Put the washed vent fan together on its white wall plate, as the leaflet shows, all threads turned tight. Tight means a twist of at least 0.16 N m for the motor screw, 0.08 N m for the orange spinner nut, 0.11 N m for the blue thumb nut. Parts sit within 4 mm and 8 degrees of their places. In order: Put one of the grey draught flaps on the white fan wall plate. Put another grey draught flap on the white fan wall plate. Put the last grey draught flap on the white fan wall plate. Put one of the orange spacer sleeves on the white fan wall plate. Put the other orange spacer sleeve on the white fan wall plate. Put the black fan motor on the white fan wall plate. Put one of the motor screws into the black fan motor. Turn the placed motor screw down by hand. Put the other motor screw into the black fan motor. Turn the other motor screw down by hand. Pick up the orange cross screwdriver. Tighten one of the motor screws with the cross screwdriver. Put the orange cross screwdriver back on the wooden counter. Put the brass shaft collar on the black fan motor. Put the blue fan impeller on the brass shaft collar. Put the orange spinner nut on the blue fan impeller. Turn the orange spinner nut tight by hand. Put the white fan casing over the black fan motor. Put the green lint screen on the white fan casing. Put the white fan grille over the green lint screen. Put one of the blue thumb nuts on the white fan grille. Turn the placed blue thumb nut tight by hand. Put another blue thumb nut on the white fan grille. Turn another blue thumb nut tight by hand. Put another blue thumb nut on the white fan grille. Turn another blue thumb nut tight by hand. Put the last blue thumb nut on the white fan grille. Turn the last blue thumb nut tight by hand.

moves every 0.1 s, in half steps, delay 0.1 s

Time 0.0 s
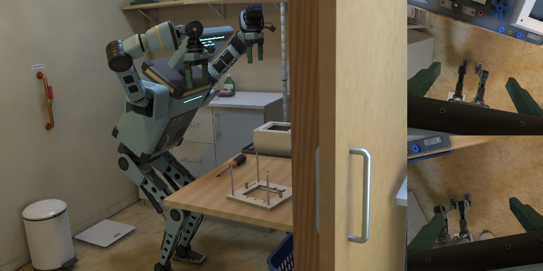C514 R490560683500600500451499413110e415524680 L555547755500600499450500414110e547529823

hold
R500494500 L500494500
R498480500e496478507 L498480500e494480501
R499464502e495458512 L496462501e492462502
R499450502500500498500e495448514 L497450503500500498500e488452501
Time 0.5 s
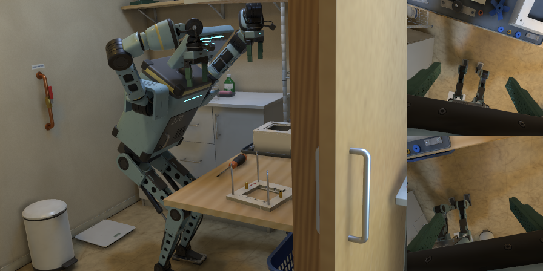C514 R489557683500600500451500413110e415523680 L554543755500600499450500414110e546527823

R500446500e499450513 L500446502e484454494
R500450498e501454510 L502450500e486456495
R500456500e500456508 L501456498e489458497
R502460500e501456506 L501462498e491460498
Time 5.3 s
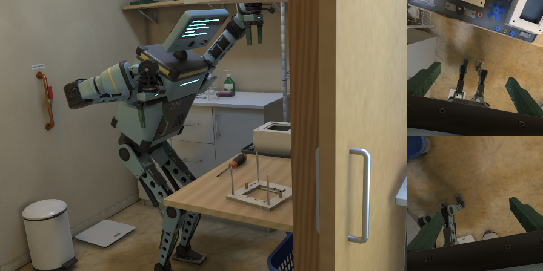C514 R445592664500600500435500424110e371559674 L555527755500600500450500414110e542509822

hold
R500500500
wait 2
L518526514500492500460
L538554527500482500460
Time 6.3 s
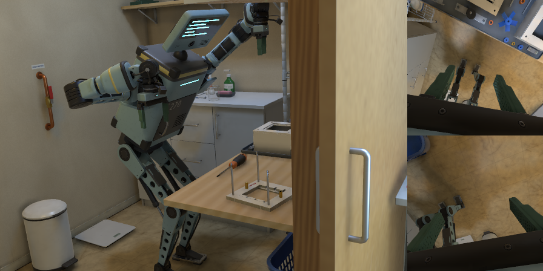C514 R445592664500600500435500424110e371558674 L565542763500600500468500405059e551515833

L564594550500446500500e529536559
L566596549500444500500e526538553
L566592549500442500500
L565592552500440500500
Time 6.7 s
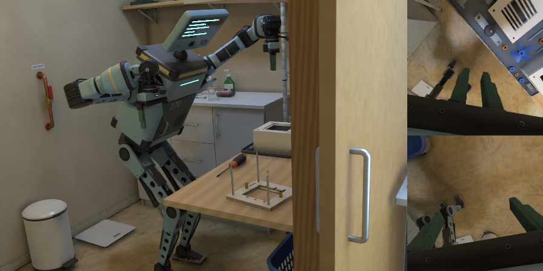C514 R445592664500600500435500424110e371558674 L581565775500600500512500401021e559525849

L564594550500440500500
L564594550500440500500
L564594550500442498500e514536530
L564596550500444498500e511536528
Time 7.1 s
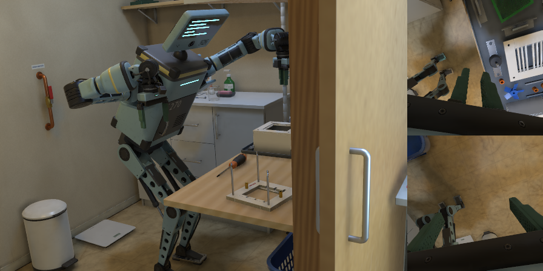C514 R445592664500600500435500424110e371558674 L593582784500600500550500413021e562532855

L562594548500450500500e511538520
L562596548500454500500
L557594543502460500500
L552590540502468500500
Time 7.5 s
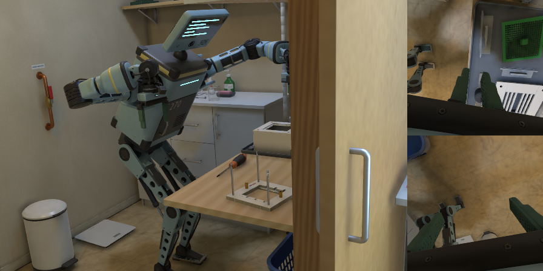C514 R445592664500600500435500424110e371558674 L609605795500600500581500441021e566543859

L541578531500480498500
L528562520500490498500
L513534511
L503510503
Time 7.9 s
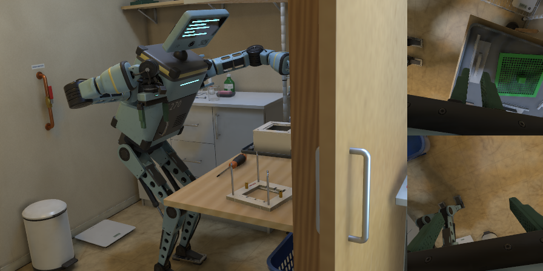C514 R445592664500600500435500424110e371558674 L616620801500600500588500453021e567550859

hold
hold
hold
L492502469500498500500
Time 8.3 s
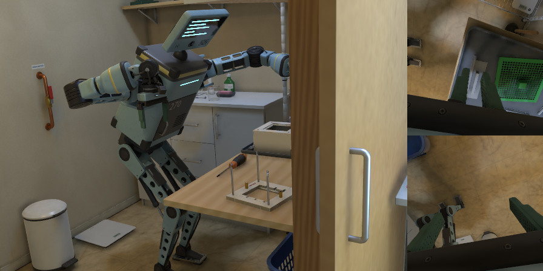C514 R445592664500600500435500424110e371558674 L616621801500600500588500453021e568550859

L484502444
L487502456
L496500484
hold
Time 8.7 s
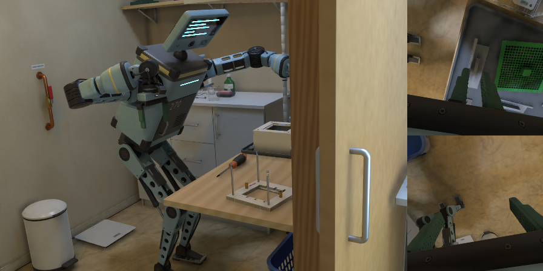C514 R445592664500600500435500424110e371558674 L614621794500600500589500454021e568551854

hold
L500512500
L500524500e501504496
L500528500
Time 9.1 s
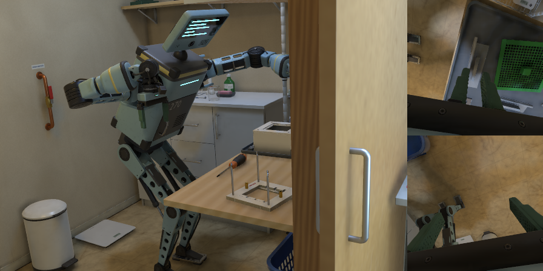C514 R445592664500600500435500424110e371558674 L614623794500600500589500454021e568551853

L502522500
L500516502
hold
hold
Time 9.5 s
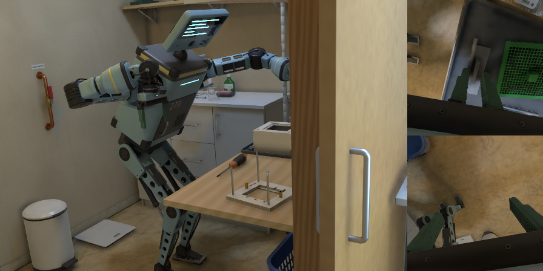C514 R445592664500600500435500424110e371558674 L614627794500600500589500454021e569553853

L500498500498500500479
hold
L500500500500500500500
hold
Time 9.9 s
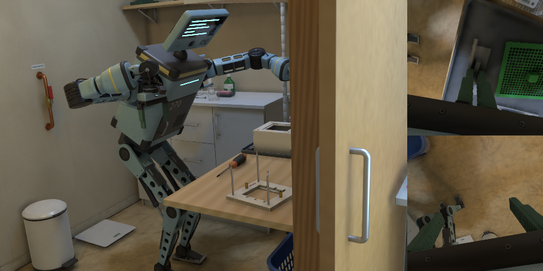C514 R445592664500600500435500424110e371558674 L614627794500600499589500454005e569553853

hold
hold
L500492498
L497478495500498500500
L482452478500484500500
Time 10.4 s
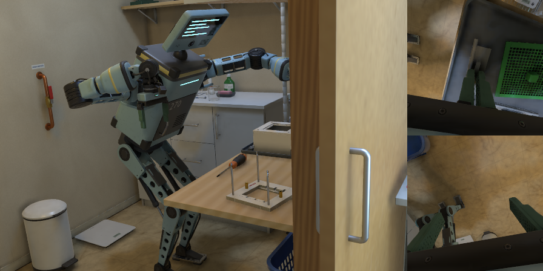C514 R445592664500600500435500424110e371558674 L614626794500600500589500454005e568552853

L463434460500466500500
L448434443500440500500
L439444433500420500500e489454466
L441454430500408500500e487452456
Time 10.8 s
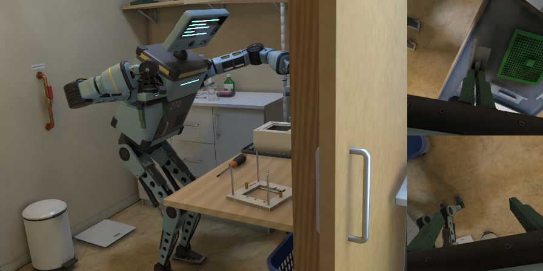C514 R445592664500600500435500424110e371558674 L607615786500600499597500477005e567545851

L444458436500404500500
L446464442500404500500
L448468443500402500500
L451470444500404500500e479462452
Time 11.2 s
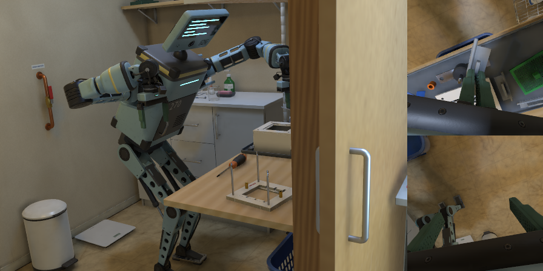C514 R445592664500600500435500424110e371558674 L595606772500600499589500545005e564536842

L451470444500404500500e475460451
L451472444500404500500e473464451
L451472444500404500500e471466452
L451472446500406500500e469468450
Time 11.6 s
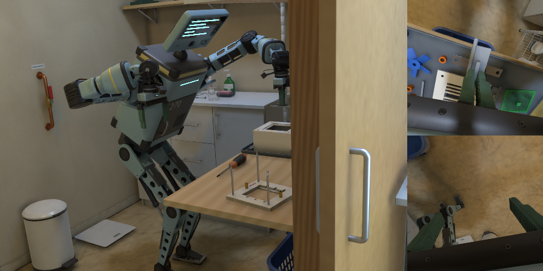C514 R445592664500600500435500424110e371559674 L584599760500600500539500592005e559528832

L451472444500406500500e469474452
L450476443500408500500e474486453
L447474439498408500500e473488451
L441474432498408500500e470492446
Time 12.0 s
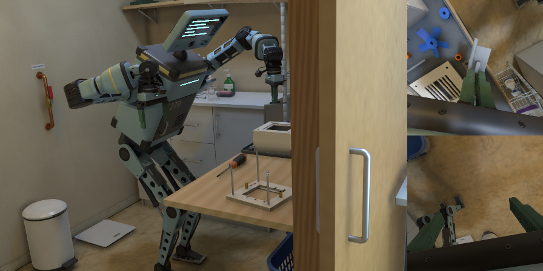C514 R445592664500600500435500424110e371559674 L573594748500600500471500596005e553523821

L433470424500410500500e459490436
L434480426500426500500e463500435
L437496431500448500500e471512441
L457506451500472500500e481516457
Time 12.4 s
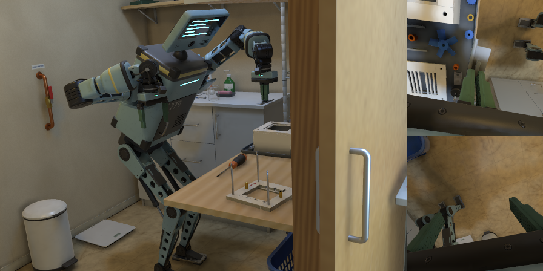C514 R445592664500600500435500424110e371558674 L560588733500600500420500560005e545521808

L482504478500490500500
hold
L500500502498500500500
hold
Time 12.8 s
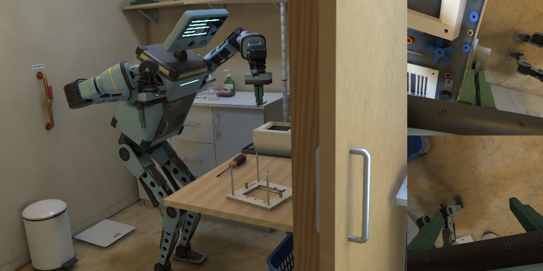C514 R445592664500600500435500424110e371558674 L554589727500600500413500549005e543523803

hold
B501499500
B502497499
B504494498
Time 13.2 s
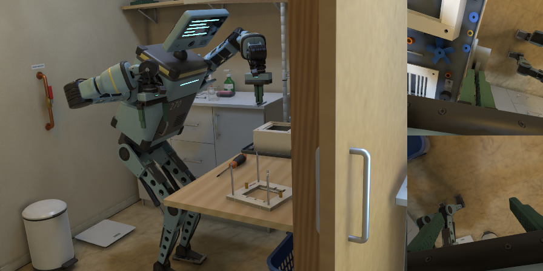C514 R445592664500600500435500424110e371558673 L554589727500600499413500549005e543523802

B506491497
B509488496
B511484495
B513481495
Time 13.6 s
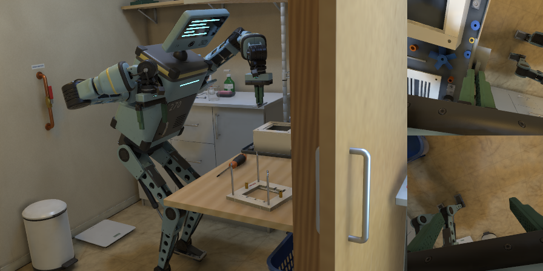C514 R444592659500600500434500424110e371558670 L554589721500600499414500550005e543523798

B515479494
B517477493
B518474492
B520472491
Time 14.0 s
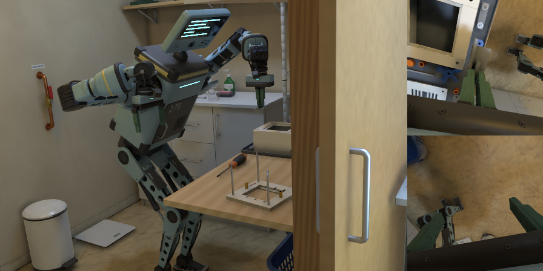C514 R442592645500600500433500426110e369558657 L553589705500600499415500552005e544523781

B521470491
B523467490
B524465490
B525464489
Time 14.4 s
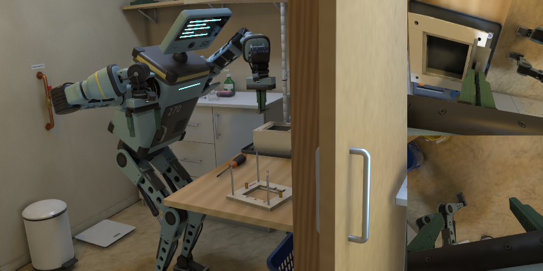C514 R439592629500600500431500428110e366558642 L552589685500600499416500555005e545523761

B526463489
B526462488
B527460488
B528460488
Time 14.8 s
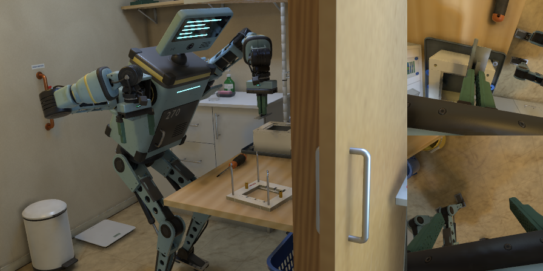C514 R435592611500600500429500430110e363558630 L549589664500600499418500557005e545523744

B529460488
B528460487
B528460487
B528459488
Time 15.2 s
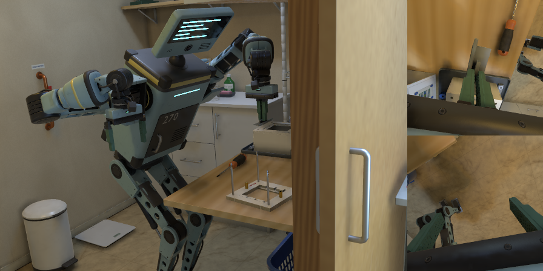C514 R430592591500600500426500433110e359558612 L546589639500600499420500560005e545523719

B527460489
B527461488
B526463488
B525464489
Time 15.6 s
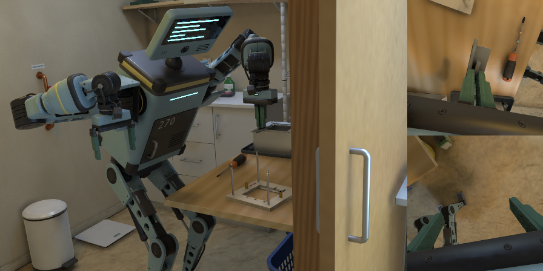C514 R423592568500600500423500436110e352558590 L541589612500600499423500563005e543523689

B524465490
B523467490
B522469490
B521471491
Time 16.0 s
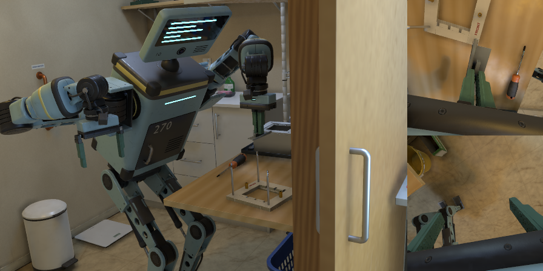C514 R418592553500600500422500438110e348558578 L537589593500600499424500565005e541523673

B519473492
B517475493
B515478493
B513481494
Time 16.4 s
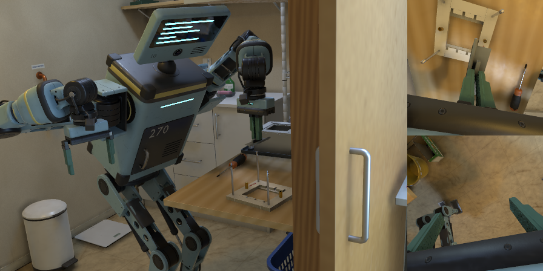C514 R413592540500600500420500440110e344558566 L533589577500600499426500567005e539523656

B512484495
B510487496
B507490497
B505493498
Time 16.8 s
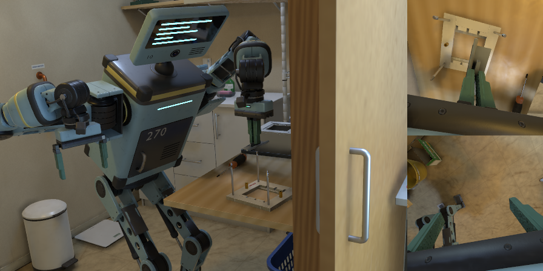C514 R411592532500600500419500441110e341558559 L531589568500600499427500568005e538523646

B503496499
hold
hold
hold
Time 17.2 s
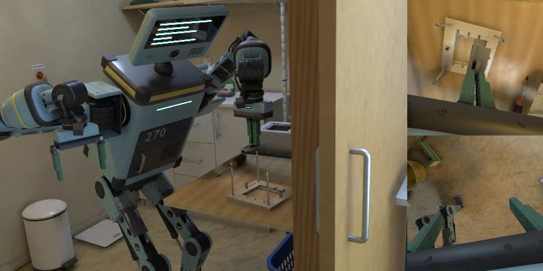C514 R410592531500600500419500441110e341558557 L531589566500600499427500568005e538523643

hold
hold
L510530491
L523564484
L533594477
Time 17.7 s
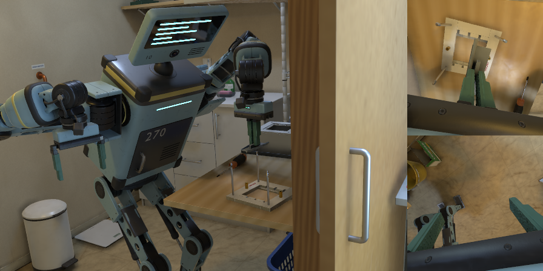C514 R410592531500600500419500441110e341558557 L531591566500600499427500568005e538525642

L537606474
L533604477
L526592481
L519572487500500498500
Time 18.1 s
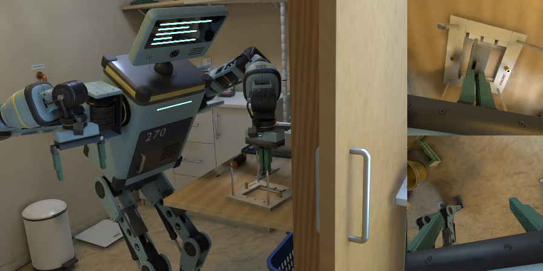C514 R410592531500600500419500441110e341558557 L539615560499600500427500568005e540542634

L510554491e505546488
L505528497e507528496
L502510500
hold
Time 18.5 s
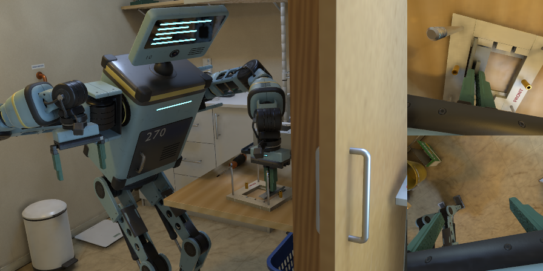C514 R410592531500600500419500441110e341559557 L541625558500600500427500568005e541548633

hold
hold
L500502498
L500504498
L500508500
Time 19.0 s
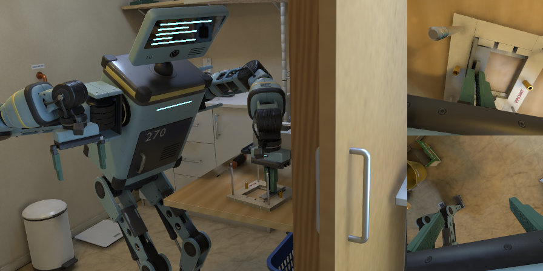C514 R410592531500600500419500441110e341559557 L541625558500600499427500568005e541549633

L500510500
L500510500
L500506500
hold
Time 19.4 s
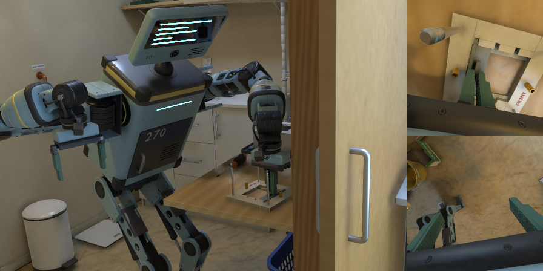C514 R410592531500600500419500441110e341559557 L541626558500600499427500568005e541550633

hold
L500506500
L500510500
hold
L500502500
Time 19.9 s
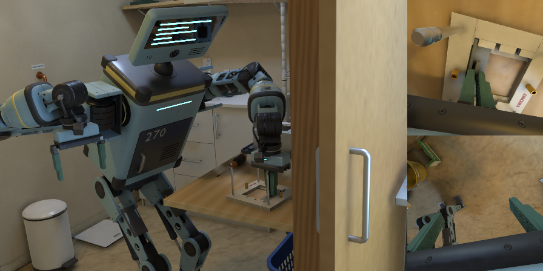C514 R410592531500600500419500441110e341559557 L541628558500600500427500568005e541551632

hold
hold
L500500500500500500510
L500500500500500500509
hold
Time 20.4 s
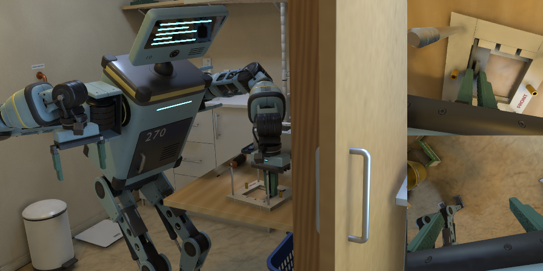C514 R410592531500600500419500441110e341559557 L541628558500600499427501568014e541550633

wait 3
L500492500
L495482503500500500506
L467470523
L435464545500502500500
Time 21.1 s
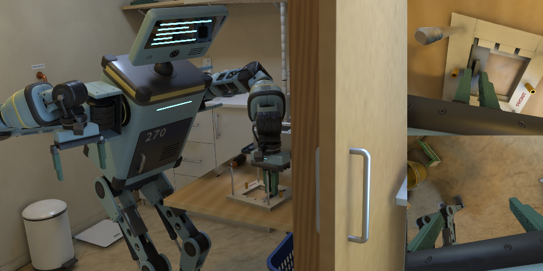C514 R410592531500600500419500441110e341559557 L541626559500600499427501568018e541549633

L420458568500516500500
L424456583500530502500
L445456601500536502500
L469460613502534501500
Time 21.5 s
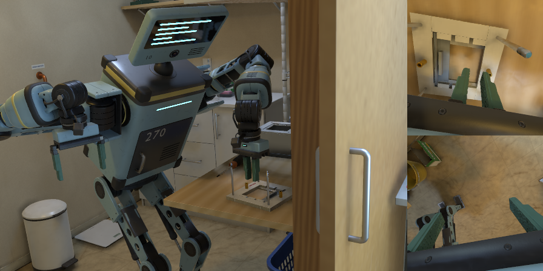C514 R410592531500600500419500441110e341559557 L525617574500600499438501578020e546530645

L500468620502524501500
L526476619502514501500e564480603
L546482616502502501500e577510616
L560486613500494502500e577532623
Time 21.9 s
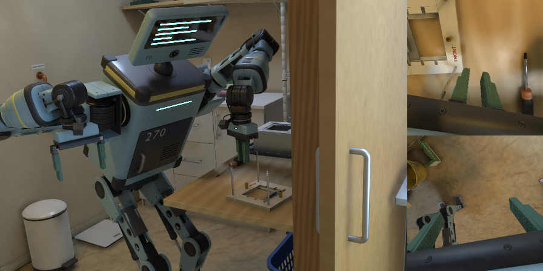C514 R410592531500600500419500441110e341558557 L526610599500600499450501587020e558524667

L565490609500490502500e566536628
L565488609502486500500e554544631
L565490609502480500500e541550634
L567490609502474500500e527554638
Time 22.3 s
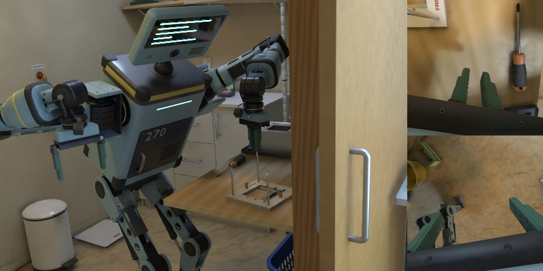C514 R410592531500600500419500441110e341558557 L538608619500600499444501583020e568531688

L567490609502470501500e515562639
L566490611502466501500e498558637
L568490611502462500500e485562634
L565490609502458500500e474566622
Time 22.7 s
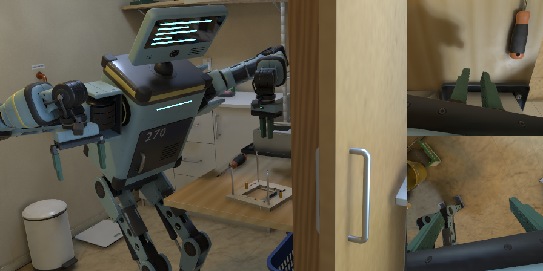C514 R410592531500600500419500441110e341559557 L554605645500600499426501567020e570546725

L568490611502454500500
L568490611502454500500
L567490607502452500500
L567490609504450499500
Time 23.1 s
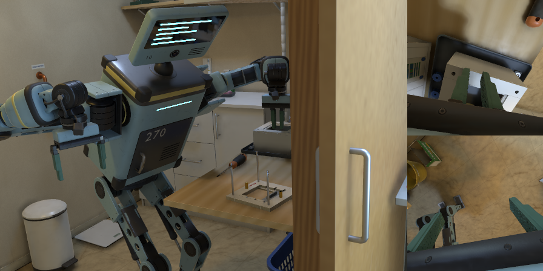C514 R410592531500600500419500441110e341558557 L566603666500600498410501543020e564556743

L567488609502448501500
L568488611502446500500
L568490611502448500500e455528549
L568490611502450500500e460516539
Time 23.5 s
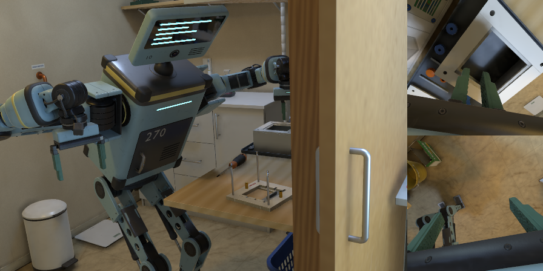C514 R410592531500600500419500441110e341558557 L580600688500600499400500507020e553566758

L567490609502452500500e466512529
L565490609502450500500e474510521
L568490611502450500500e480500518
L568494611502450500500e486494512
